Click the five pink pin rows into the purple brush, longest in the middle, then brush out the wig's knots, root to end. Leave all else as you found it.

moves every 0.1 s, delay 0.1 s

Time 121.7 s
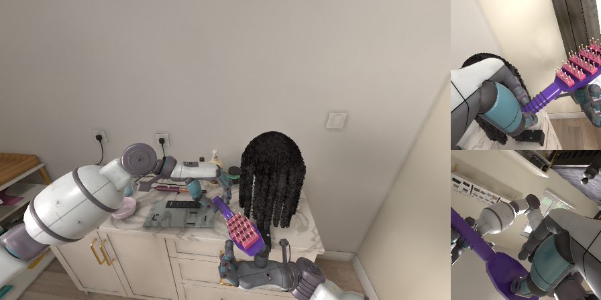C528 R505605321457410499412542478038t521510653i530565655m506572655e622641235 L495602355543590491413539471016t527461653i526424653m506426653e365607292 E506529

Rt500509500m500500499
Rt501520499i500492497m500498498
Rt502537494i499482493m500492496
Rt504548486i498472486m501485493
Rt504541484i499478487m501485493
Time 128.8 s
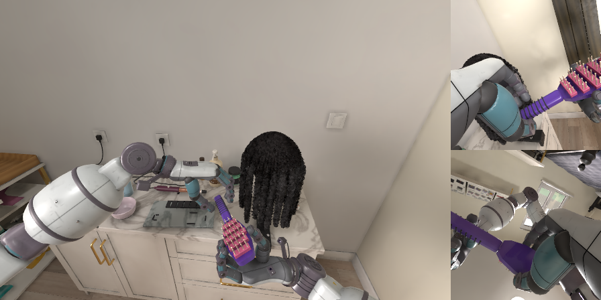C528 R506602323460409505413537468053t521520653i530593654m506594654e622641237 L494600355543590491413539471040t521472653i529411655m506413655e365607292 E506529

L490455507503500503500t500510500i500490500m500489500
R503499500498498502500 L501450513506498506500t500511500i500489500m500489500
R506499501495497504500 L514451518509497509500t500511500i500489500m500489500
R511499502491495506500e501500497 L527454521512497512500t500511500i500489500m500489500
R514499503488494507500e502500496 L534457523514497513500t500511500i500490500m500489500
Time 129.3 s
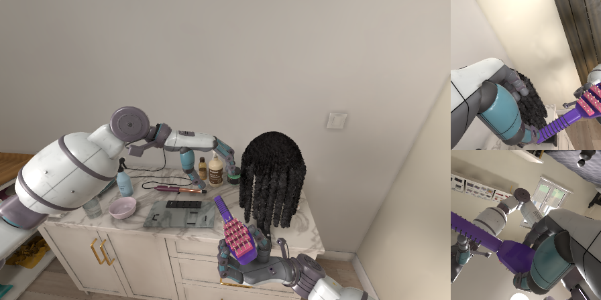C528 R508602323462408507412534465053t521520653i530593654m506594654e622641237 L493579361536593500411535472072t521488654i530394655m506396655e368595304 E506529

R515498503486493508500e501501494 L537460524514496514500t500511500i500490500m500490500
R515498502485493509500e500502491 L537464525512496513500t500511500i500490500m500490500
R515496502485492509500 L539467527509497512500t500511499i500490499m500490499
R516497502486492509500 L542474531506498510500t500510499i500491499m500489500
R516498503486493510500 L544483535502498508500t500508499i500494499m500491500
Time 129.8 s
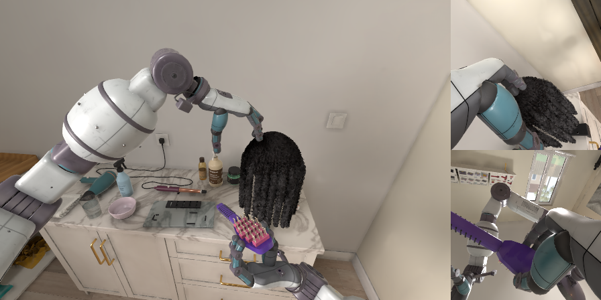C528 R515601326474407526415510449053t521520653i530593654m506594654e623641233 L510559374514597521406519473108t521506653i530376655m506379655e390575328 E506529

R516498503485493510500 L545491538497498507500
R516497503485492509500 L545499539493499505500
R516496502485492509500 L544505539490500503500
R516497502485492509500 L541510538489500501500
R516496502486493509500e507497489 L537511535489500501500
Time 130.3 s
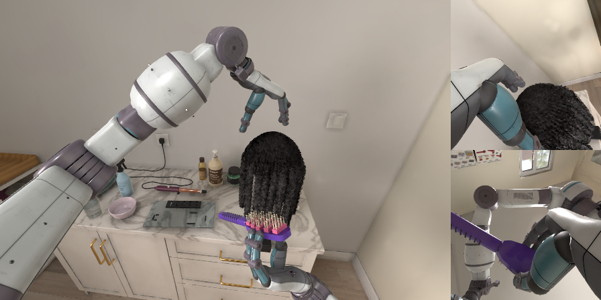C528 R524600328484414548423481439053t521520653i530593654m506594654e624641227 L533555393502599513405506470119t521513652i530370654m506370655e420562341 E506529

R516495503486493509500e508495490 L529508527492500501500
R516496502485493510500e507495489 L521507518495500500500
R516496502485493510500 L510504509498500499500
R515496501485492509500
R515496502486492509500
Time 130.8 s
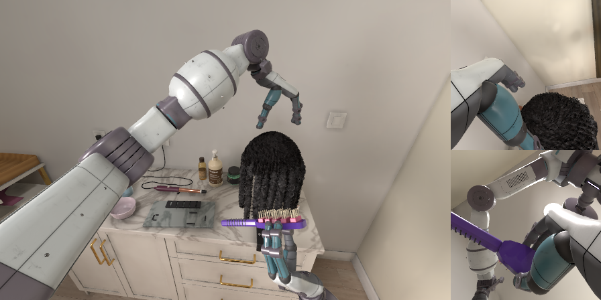C528 R533598330490427568437452439053t521520653i530593654m506594654e627639221 L546558404500600499405500470119t521513652i530370654m506370655e439557343 E506529

R516496503486493509500 L499500500
R518497503485493509500
R518495503485493510500
R518495503485493510500
R517495503486493510500
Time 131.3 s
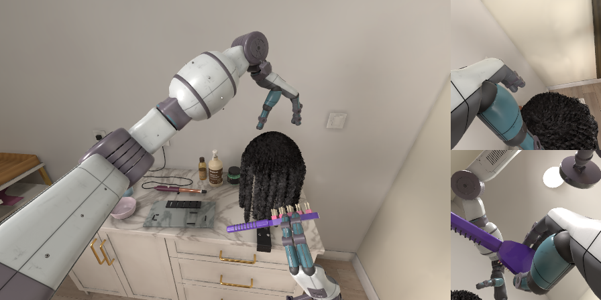C528 R542597332490447584455427448053t521520653i530593654m506594654e633634214 L546558404501600500405500470119t521513652i530370654m506370655e439557343 E506529

R517495503486493509500e515484490
R517496503486493509500e516482491
R518495504485492509500
R518496504485493509500
R518495504485493509500
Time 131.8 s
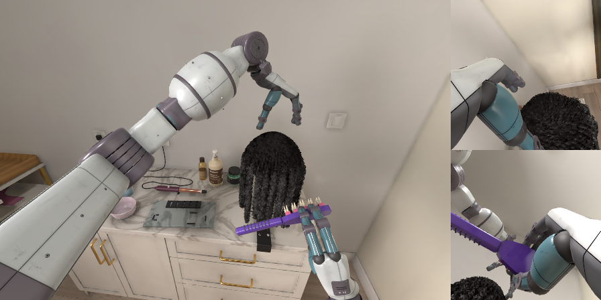C528 R551596335485468594474410466053t521520653i530593654m506594654e641625209 L546558404501600500405501470119t521513652i530370654m506370655e439557343 E506529

R518496504485493510500
R519495507486492509500
R520494511487490508500
R523495519488488507500
R525495527490486505500
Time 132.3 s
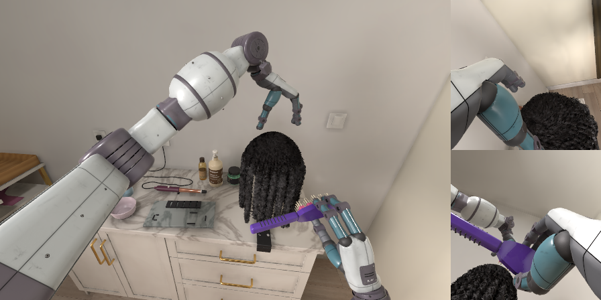C528 R560594338474491596493401488053t521520653i530593654m506594654e651612205 L546558404501600500405501470119t521513652i530370654m506370655e439557344 E506529

R526495535493484503500
R526495539496482502500
R524496540498483501500
R521497537499484500500
R515497529500488500500
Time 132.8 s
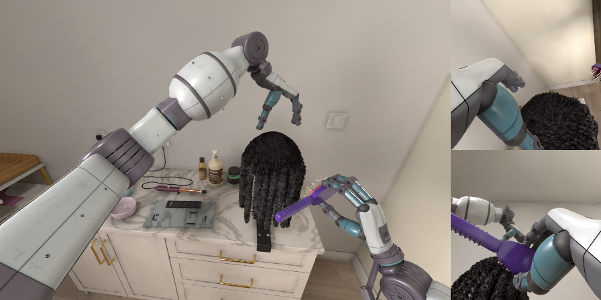C528 R572592355447499585500400499053t521520653i530593654m506594654e658599217 L546559404501600500405500470119t521513652i530370654m506370655e439557343 E506529

R511497520500492501500
R505499509500496501500
hold
hold
R500499500499501500500
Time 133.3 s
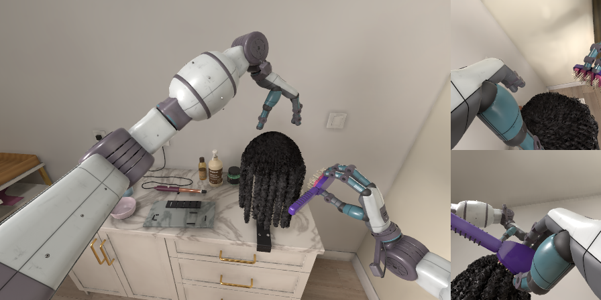C528 R577591363436498577501400499053t521520653i530593654m506594654e658598225 L546559404501600500405500470119t521513652i530370654m506370655e439557343 E506529

hold
hold
hold
hold
hold
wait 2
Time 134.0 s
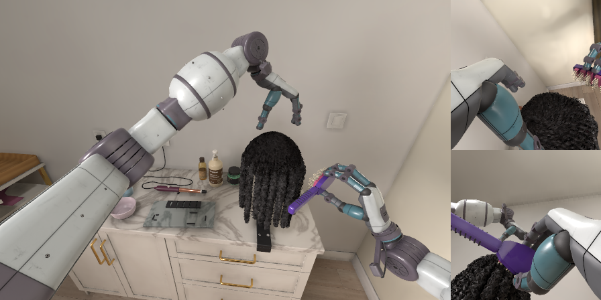C528 R577591364437499577501400499053t521520653i530593654m506594654e658598225 L546558404501600500405500470119t521513652i530370654m506370655e439557343 E506529

hold
hold
hold
hold
hold
hold
Rt506548485i499468491m500482495
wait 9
R495499504 L499508500500500501500
R491499507500500501500 L499517499500499501500
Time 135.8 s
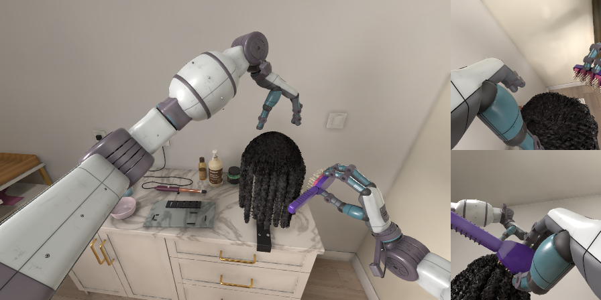C528 R577591364437499577501400499053t522520653i530593654m506593654e658598225 L546559404501600500405500470119t521513652i530370654m506370655e439557343 E506529

R490500509 L498525499
R491500508e497505508 L498526499
R495499505 L499522499e493511498
L500517499
L500512499
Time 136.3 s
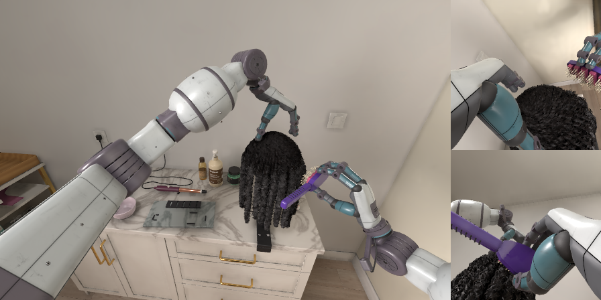C528 R573591367437499577501400499053t522520653i530593654m506593654e656601228 L545569403500600500405500469119t521513652i530370654m506370655e436564342 E506529

R500500499t504548485 L500514499
hold
L500507502t502498501
hold
hold
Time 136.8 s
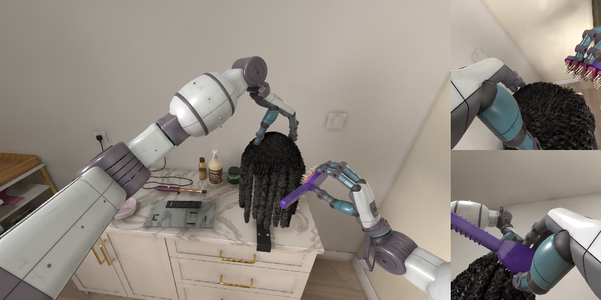C528 R573591368437499577501400499053t522520653i530593654m506593654e656602229 L546573404499600500405498469119t520516651i530370654m506370655e436565343 E506529

Lt502496502
Lt502495502
hold
R500499502 Lt502494502
hold
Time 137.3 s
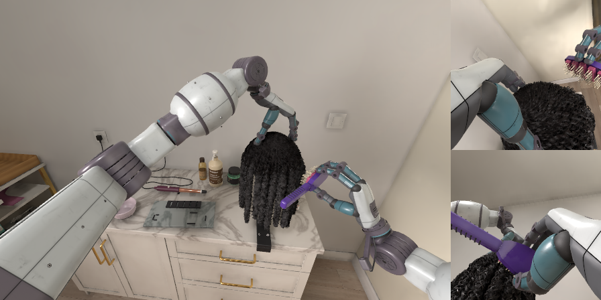C528 R573591367437499577501400499053t522520653i530593654m506593654e656602229 L545573404498600499405498469119t521516651i530370653m506369655e436565343 E506529

Lt502494502
Lt502493502
hold
L499506501501501498500
L499508501501503498500t502492502m500502499
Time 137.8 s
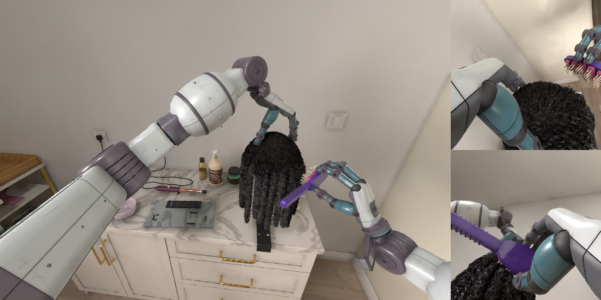C528 R573591368437499577501400499053t522520653i530593654m506593654e656602229 L545573404498600499405498470119t521516651i530370653m506369655e436565343 E506529

L498508501500507498500t502492502
L499508501500511498500i500502501
L500508501500515498500t500492502m501502501
Rt503548485 L500508501500518498500t500491502i501503501m501503501
L500508501500520498500t499490502
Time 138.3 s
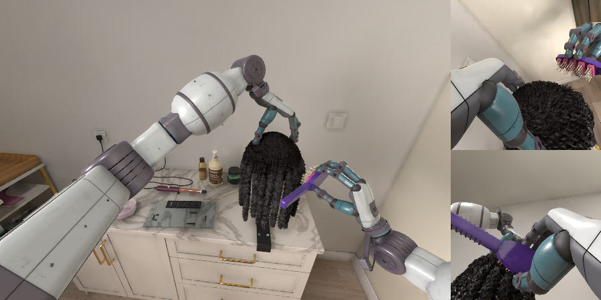C528 R573591368437499577501400499053t522520653i530593654m506593654e656602230 L545573404498600500401498483119t524515651i529369653m505369653e438565343 E506529

L500508501500520498500t498492501i501504501m501503501
L501508501500520498500t497493501
L501508501499520498500t497494501i501504502
L502508501499520498500t496494501i501505502m501504502
L502508501499521499500
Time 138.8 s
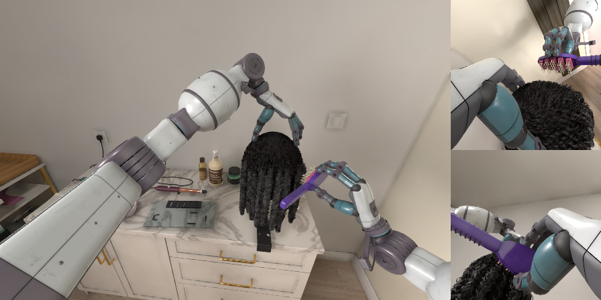C528 R573591368437499577501400499053t521520653i530593654m506594654e656602230 L545573404498600500402498520119t524514651i530369653m505368654e446562344 E506529

L502508501499521499500t496494501i501505502m501505501
L502508501499520499500
R499501504 L502508501499520499500t495493501e519488500
R496501508 L503509501499520499500m501504501e518482500
R494501511499501501500 L503509502499520499500t495492501i500504501e519482499
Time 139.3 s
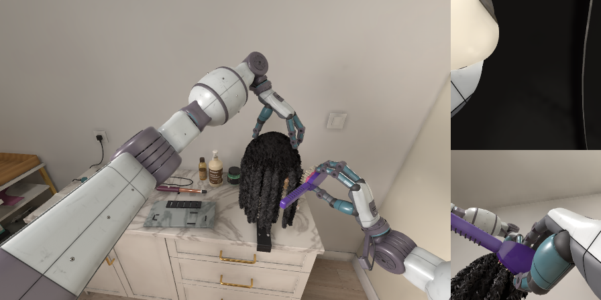C528 R573591368437499577501400499053t521520653i530593654m506594654e656602230 L544573404499600501415499552119t523515651i531371654m506370655e456556344 E506529

R494501511 L503508502499518499500t495492501e522484498
R496501509 L503508501499515500500t494492501e519487498
L504508501499512500500e516489497
L503508501499508499500t493492501i499504501e510494498
Lt492492501e506500499
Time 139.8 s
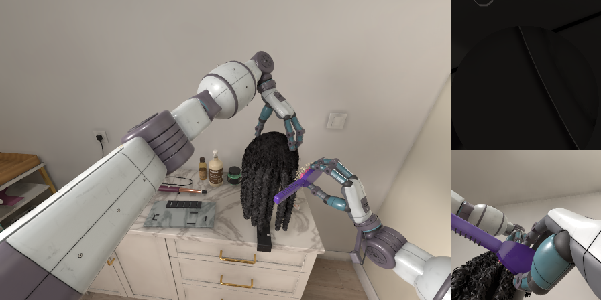C528 R570591372437499578502400500053t521520653i530593654m506594654e654605233 L544573404499600501430499572119t524515651i531370653m507369655e464547343 E506529

Lt492492501
R501502502 Lt492492501m500504500
Lt492492501i499505501
Li498506502
L504508502i498508502m499504501
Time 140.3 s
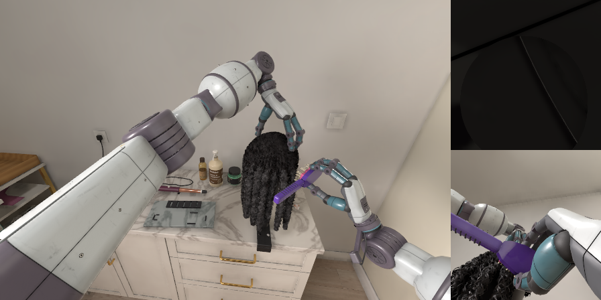C528 R570591372437499578502400500053t521520653i530593654m506594654e654605233 L544573404499600501431498572119t522516651i531371653m507370654e465546343 E506529

R503502502 Lt492492501i498509502
Li498510502
R503503503 Li498511503
Lt492491501i498512503
Li498514503
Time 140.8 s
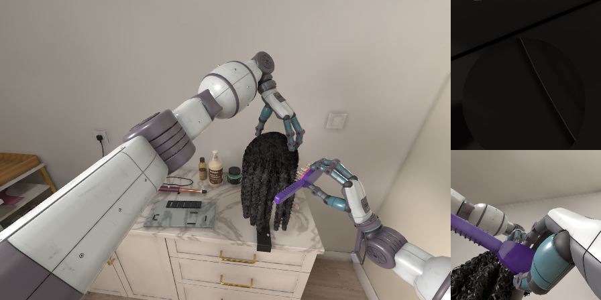C528 R571591372437499578502400500053t521520653i530593654m506594654e654605233 L544573404499600501431498572119t522516651i530372654m506370654e465546343 E506529

R501501502 Lt492491501i499515504
Lm500503501
R500501504 Lt491491501
R498502507 Li498515503m500502500
R497502508
R497502507
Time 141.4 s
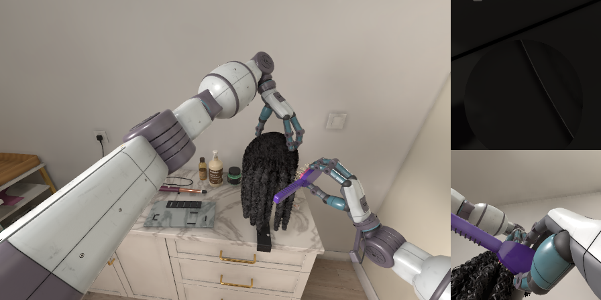C528 R570591373437499578502400500053t521520653i530593654m506594654e653606234 L544573404499600501431499572119t522516651i530373655m506371655e465546343 E506529

R498501507
R498501507 Lm499501500
R498502507
R498502507
R497502508 Lm500500501
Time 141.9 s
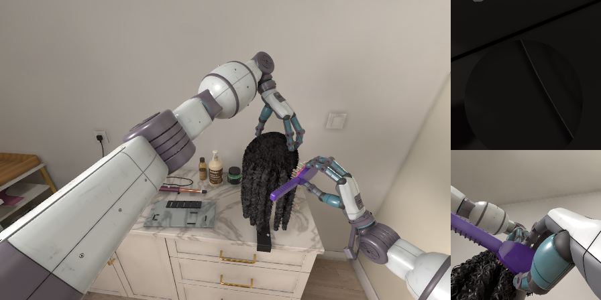C528 R568591375437499578502400500053t521520653i530593654m506594654e652608237 L544573404499600501431499572119t521517650i530373654m505371654e465546343 E506529

R497502508
R502502502 L501502503500500500500
hold
L502503503t494491501m500500499
Lt495492501
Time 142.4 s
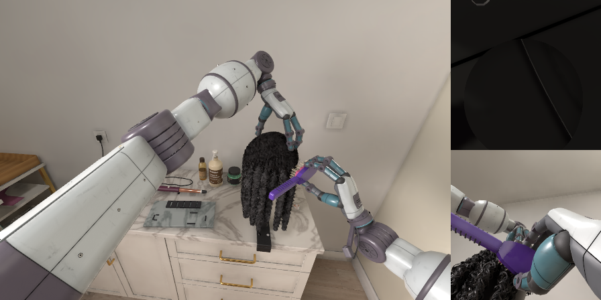C528 R568591376437499578502400500053t521520653i530593654m506594654e651608237 L544573403499600501431499572119t519515651i530374654m505370655e464546343 E506529

Lt496493501
hold
Rt506548485 Lt497493500
R501502501500500500500 Lt497493500
R501503500501500500500 L502504502m500499500
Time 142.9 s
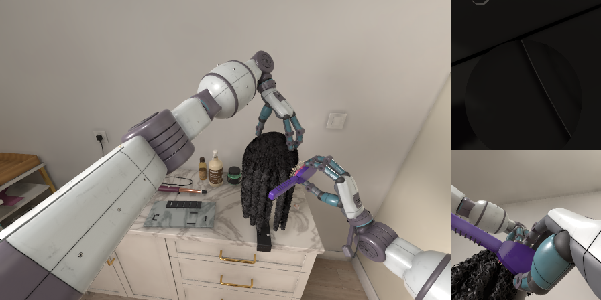C528 R568591376437499578502400500053t521520653i530593654m506594654e651608237 L544573403499600501431499572119t520515651i530374654m505370654e464546343 E506529

R501505499503500501500 L502505502
R501511499504499503500 Lt497493501
R501517500505499505500 Lt496493501
R501519502506500506500 Lt498493501
R500518503507500506500
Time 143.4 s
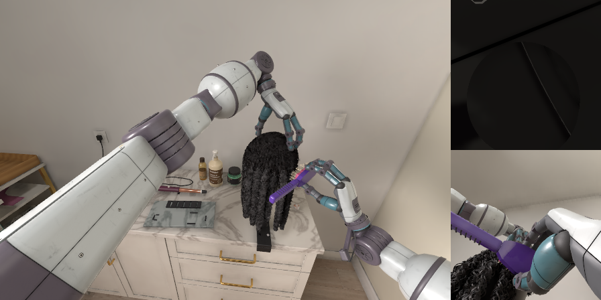C528 R568595375437492577505400494053t522520653i530593654m506594654e649612238 L544573404499600501431499572119t520515650i530374654m505370654e464546343 E506529

R499516503507500506500
R499514503507500506500
R499513503506501506500
R499513503506501506500
R497515505507500506500
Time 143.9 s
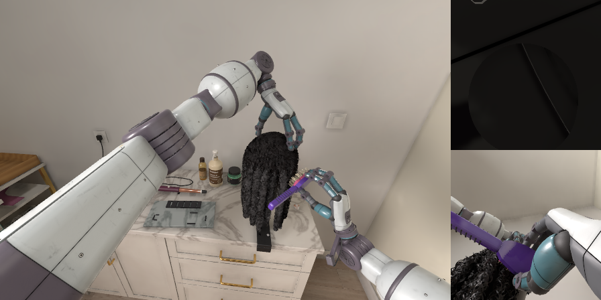C528 R568601376439476575515403481053t522520653i530593654m506594654e640622242 L544573403499600501431499572119t520515650i530373654m505370654e464546342 E506529

R495517508507500506500
R493521510505500504500
R493524511503500503500 Lt498493501
R494527511501500501500e484509514
R494529510498500499500
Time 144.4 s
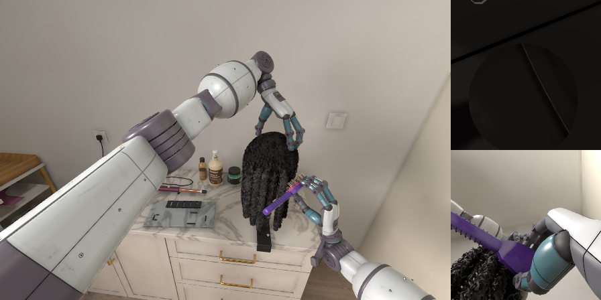C528 R565610379441463572523407471053t522520653i530593654m506594654e629631249 L544573403499600501431499572119t520515650i530373654m505370654e464546342 E506529

R495530509494500495500
R495531507490500492500
R497536505487500490500 Lt499493501
R500544503486500490500
R502551501487500490500
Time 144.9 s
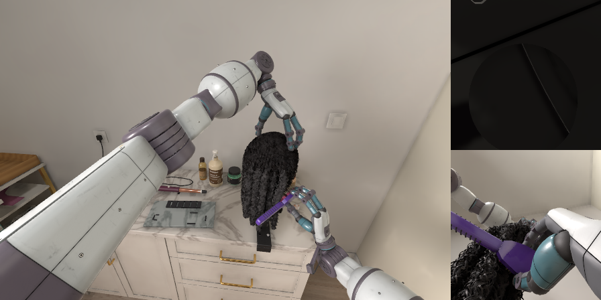C528 R562626383438477575514403482053t522520653i530593654m506594654e628631251 L544573403499600501431499572119t521515650i530373654m505370654e464546342 E506529

R501555500487500490500e505497494 Li499514503
R501555500487500490500e504497496
R502555499488500491500e503498497
R507552492487500490500
R514545484487500490500
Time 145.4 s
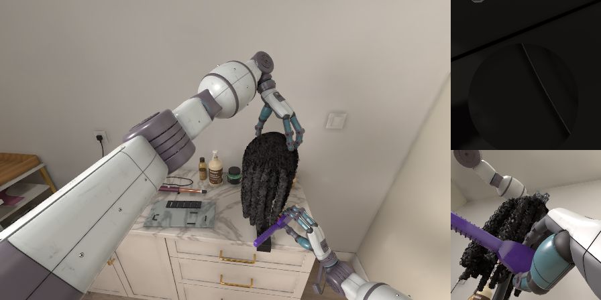C528 R563655382437505577498400504053t522520653i530593654m506594654e629631248 L544573404499600501431499572119t521515650i530373654m505370654e465546342 E506529

R523521474491501493500 L502504501500499500500
R527497466 L502505501500498500500
R522471472501501501500 L501504501500496500500i498514503
R510454485503501503500 L501504501500495500500t499493502i497514503
R501446495504501503500t504548485m500482494e518480488 L502505502500494500500
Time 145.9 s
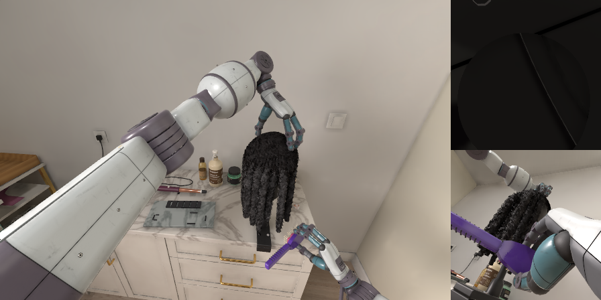C528 R572662369439520577489402516053t522520653i530593654m506594654e641623235 L544573403499600500429499571119t520515650i531374654m505370654e463547343 E506529

R499444498504501503500e516480491 L501505502500493500500t501493502
R499444498504501503500e514483491 L501505503500493500500t501492502
R498445498504502503500e512486491 L501505503500494500500
R498444498505502503500e511486493 L501505503500495500500
R499443499504502504500 L501505503500496500500t502493501
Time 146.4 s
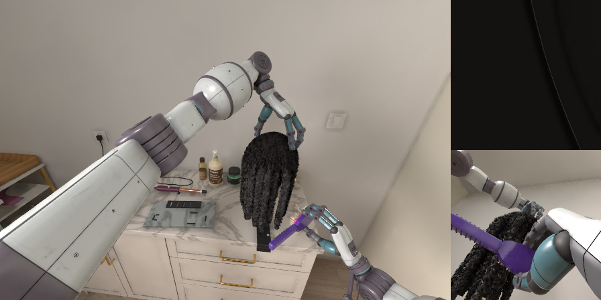C528 R572633367441512580493401510053t522520653i530593654m505593654e649614229 L544573403499600500423499564119t519515650i530374655m505370654e460549343 E506529

R498443499504501504500
R498445499504501503500 Li497513502
R498445499504502503500
R498445500504502503500e505491499 Li497514503
R492461509503501503500e498501510 Lt501493502
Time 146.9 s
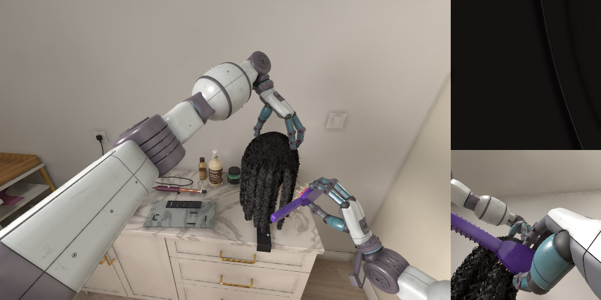C528 R571603366443504582498400503053t522520653i530593654m505593654e653607226 L544573403499600500421499562119t521515650i530374654m505370654e459549343 E506529

R486480522502501502500e489513521
R484497525 Lt501493502
R489500519
R495502510
R498501504
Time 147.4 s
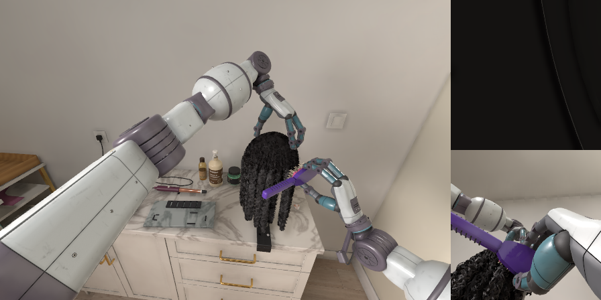C528 R565591373444500583501400500053t522520653i530593654m505593654e650611233 L545573403499600500421499562119t522516650i529375655m505370654e459549343 E506529

Li499513502
hold
hold
R501502502503499501500 L499507503
R502504501505499501500 L499509503
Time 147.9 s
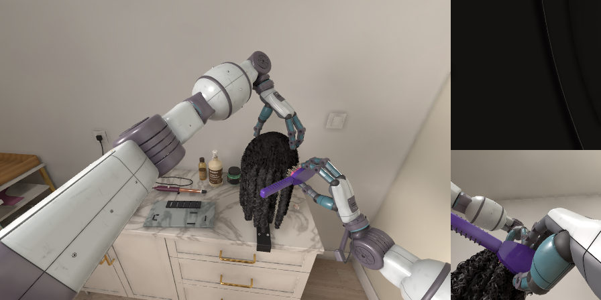C528 R564592374444500583501400500053t522520653i530593654m505593654e649612234 L544573403499600500421499561119t522516650i529375654m505370654e458549344 E506529

R502510501506499502500 L500510503
R501516501507500504500
R500519502507500505500
R500517503507500505500t503548485
R499515504507500505500
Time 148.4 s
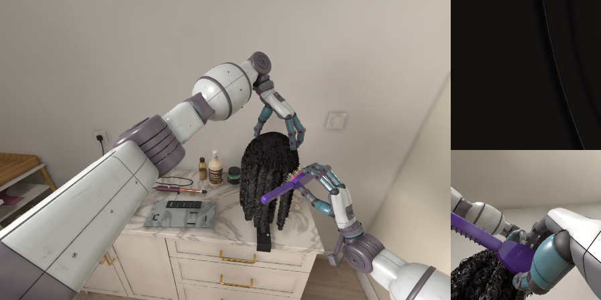C528 R565596374444487582506401489053t522520653i530593654m505593654e645617237 L544573404499600501421498561119t521515650i529374654m505370654e458549344 E506529

R499514504507500505500
R498513505507500505500 Li499513503
R498513506507500505500
R497516508507501505500
R496519511507501504500
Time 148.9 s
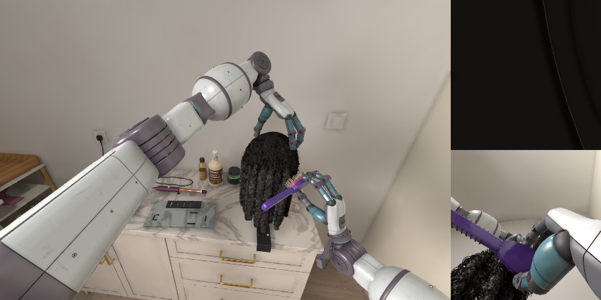C528 R565602374445471578515404475053t522520653i530593654m505593654e636626242 L544573404499600501421498561119t521515650i529374654m505370654e458549344 E506529

R493522513505501503500 Li500513503
R492525514503500502500
R492529515500500500500e484509513
R493531515496501498500e491505509
R495530512492501495500
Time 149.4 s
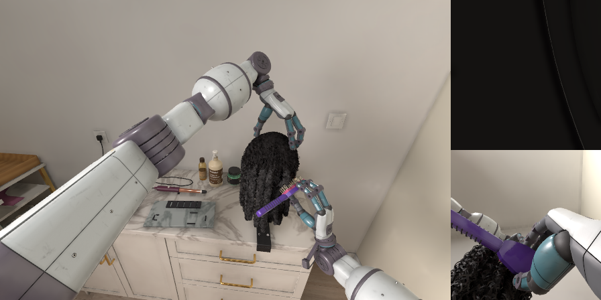C528 R562613378447462575520408467053t521520653i530593654m505593654e626634249 L544573404499600501421499561119t521515650i530374655m505370654e458549344 E506529

R496532508488501492500
R498537506486500491500
R499546503485500491500
R501553501486500491500
R501554501487500491500e505497494
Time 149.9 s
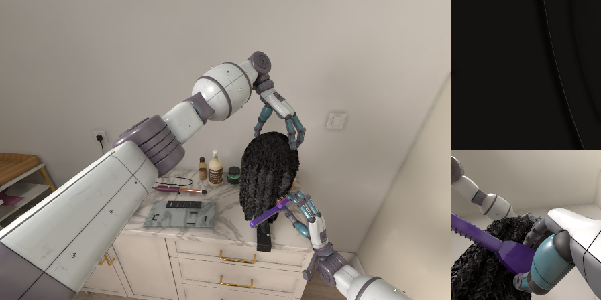C528 R560629382444480580510402483053t521520653i530593654m505594654e628633247 L544573403499600501421499561119t521515650i530374655m505370654e458549344 E506529

R501555501487500491500e504497496
R503554499487500492500e504497495
R508552491486500491500
R514543481486500491500
R521518470 L500510502500498500500
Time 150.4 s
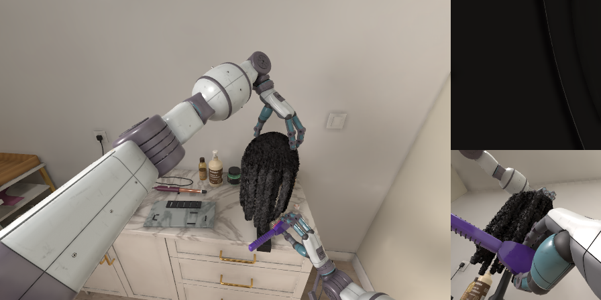C528 R561661380443511582493401508053t521520653i530593654m505594654e630632244 L545573404499600501421499561119t521515650i530374654m505370654e458549344 E506529

R524492465 L500510502500497500500
R517467474501501501500 L500510503499495500500
R507452487503502502500e521480482 L500510503499493500500
R499445496504502503500 L500510503500492500500t503493501i498513502
R498444499505501503500 L500510503500492499500
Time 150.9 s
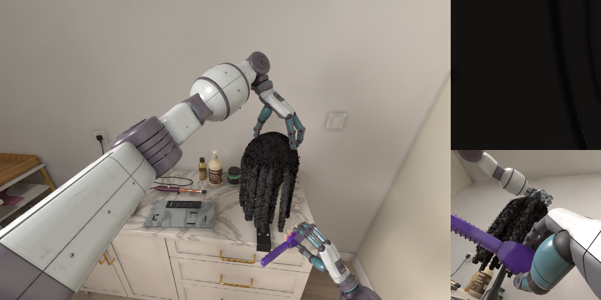C528 R569655366446518582490402514053t520520653i530593654m505594654e642623230 L544573404499600500417499556119t520515650i531374655m505370654e456550344 E506529

R498444500505501503500 L500510503500492499500i497514503
R498444499504502503500 L500509502500493500500i497514503
R499444499504502503500e510487494 L500509502499494500500t504494501
R498444499504502503500e509487497 L500509503499496500500t504494502
R499445499505502503500
